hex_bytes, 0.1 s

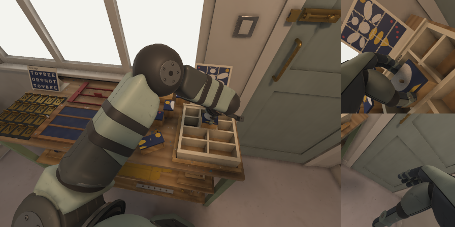R 484 368 104, 0 100 0, 44 0 90, 81, tips 13 -10 103, 18 89 104, 3 90 105, -11 90 102. L 181 509 420, -4 100 0, -17 -1 -99, 49, tips 13 -9 104, 20 -71 105, 6 -71 105, -9 -36 47. Base. Head 26 49. Camera 629, 0 75 66, 100 0 0

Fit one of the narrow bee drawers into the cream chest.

8008008008008008000008008008008008008008008008008008008008047FF81D800800800941800800800800800800800800800800800800800800800800800
